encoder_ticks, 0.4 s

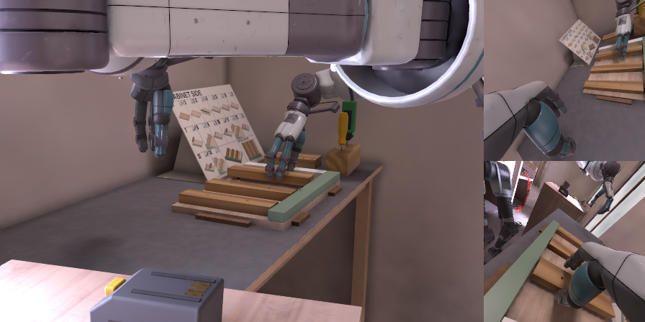R joints 108 62 -105 99 128 -57 -84, 630 -255 910, 5 8 -100, -21 97 7, 66, tips 20 38 154, 30 122 156, 6 127 154. L joints 113 83 -91 138 68 -58 37, 532 278 1064, 0 0 -100, -91 40 0, 60, tips 21 -18 154, 29 -98 155, 6 -98 154. Torso joints 485. Base. Camera -310 905 1259, 68 -70 -21, -72 -69 0
3281,2748,854,3177,3500,1405,1090,66,20,38,154,30,122,156,6,127,154,3335,2997,1007,3617,2826,1385,2466,60,21,-18,154,29,-98,155,6,-98,154,485,0,0,2048

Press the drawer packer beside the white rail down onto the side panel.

3288,2751,861,3182,3499,1394,1100,65,20,38,153,30,128,154,7,127,154,3335,2998,1007,3617,2826,1385,2466,59,22,-18,154,29,-98,155,6,-98,154,485,0,0,2048
